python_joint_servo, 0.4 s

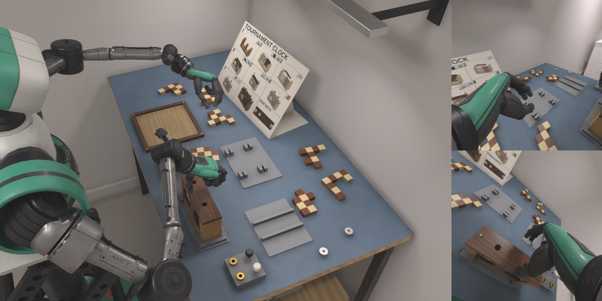R joints 46 36 -59 123 24 -93 65, 438 -59 160, 0 1 -100, 100 0 0, 72, tips 15 3 124, 23 90 126, 6 90 125, -10 41 66, -22 39 59. L joints 71 56 -76 71 138 -44 -32, 595 224 207, -6 -63 -77, -88 40 -26, 14, tips 15 -32 124, 24 -61 126, 7 -61 125, -10 -40 66, -22 -39 59. Torso joints 319. Base. Camera 129 -814 1096, 32 64 -70, 89 -45 0
right.servo_j([0.804, 0.631, -1.023, 2.141, 0.413, -1.622, 1.129])
right.gripper.move(0.072)
right.move_thumb(0.015, 0.003, 0.124)
right.move_index(0.023, 0.090, 0.126)
right.move_middle(0.006, 0.090, 0.125)
right.move_ring(-0.010, 0.041, 0.066)
right.move_little(-0.022, 0.039, 0.059)
left.servo_j([1.238, 0.973, -1.329, 1.242, 2.410, -0.773, -0.552])
left.gripper.move(0.014)
left.move_thumb(0.015, -0.032, 0.124)
left.move_index(0.024, -0.061, 0.126)
left.move_middle(0.007, -0.061, 0.125)
left.move_ring(-0.010, -0.040, 0.066)
left.move_little(-0.022, -0.039, 0.059)
torso.move(0.319)
base.move(0.000, 0.000, 0.000)

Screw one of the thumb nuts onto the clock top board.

right.servo_j([0.806, 0.622, -1.028, 2.137, 0.406, -1.624, 1.132])
right.gripper.move(0.073)
right.move_index(0.023, 0.091, 0.126)
right.move_middle(0.006, 0.091, 0.125)
right.move_ring(-0.010, 0.040, 0.066)
right.move_little(-0.021, 0.039, 0.060)
left.servo_j([1.233, 0.972, -1.324, 1.232, 2.418, -0.780, -0.563])
left.move_ring(-0.010, -0.040, 0.065)
left.move_little(-0.021, -0.039, 0.059)
base.move(0.038, -0.087, 0.189)
